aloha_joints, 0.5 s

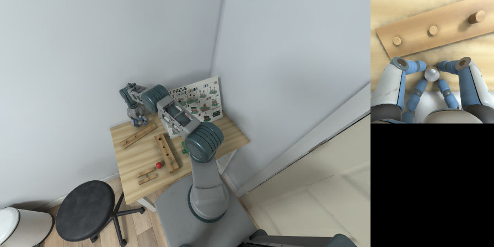R joints 22 -42 71 49 0 60 -23, 706 121 18, 0 0 -100, 72 69 0, 42, tips 0 -31 158, 30 0 158, 0 30 158, -31 0 157. Torso joints 588. Base. Head -28 52. Camera 6 128 793, 54 -29 -79, -47 -88 0
[0.385, -0.739, 1.234, 0.863, -0.006, 1.046, -0.407, 0.26, 0.000, -0.031, 0.158, 0.030, 0.000, 0.158, 0.000, 0.030, 0.158, -0.031, 0.000, 0.157, 0.588, 0.000, 0.000, 0.000, -0.488, 0.906]

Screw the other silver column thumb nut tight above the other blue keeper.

[0.384, -0.737, 1.236, 0.863, -0.005, 1.045, -0.407, 0.16, 0.000, -0.022, 0.158, 0.021, 0.000, 0.158, 0.000, 0.022, 0.158, -0.022, 0.000, 0.157, 0.588, 0.000, 0.000, 0.000, -0.486, 0.907]
